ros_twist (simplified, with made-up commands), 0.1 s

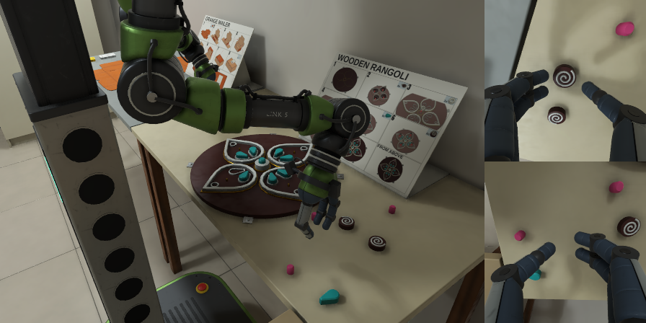R 243 -326 75, 4 1 -100, 98 18 4, 24, tips 0 -21 146, 12 20 147, -12 20 147. L 423 464 46, 0 0 -100, 36 -93 0, 42, tips 0 30 145, 12 -29 147, -12 -29 147. Base. Camera -180 -726 598, 45 72 -53, 83 -56 -5

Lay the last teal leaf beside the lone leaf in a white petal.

right_twist: {linear: {x: -0.111, y: -0.243, z: -0.009}, angular: {x: 0.00, y: 0.05, z: 1.03}}
right_gripper: {position: 0.024}
right_thumb: {thumb_x: 0.000, thumb_y: 0.000, thumb_z: 0.000}
right_index: {index_x: 0.000, index_y: 0.000, index_z: 0.000}
right_middle: {middle_x: 0.000, middle_y: 0.000, middle_z: 0.000}
left_twist: {linear: {x: 0.000, y: 0.000, z: 0.000}, angular: {x: 0.00, y: 0.00, z: 0.00}}
left_gripper: {position: 0.042}
left_thumb: {thumb_x: 0.000, thumb_y: 0.000, thumb_z: 0.000}
left_index: {index_x: 0.000, index_y: 0.000, index_z: 0.000}
left_middle: {middle_x: 0.000, middle_y: 0.000, middle_z: 0.000}
cmd_vel: {linear: {x: 0.000, y: 0.000}, angular: {z: 0.00}}
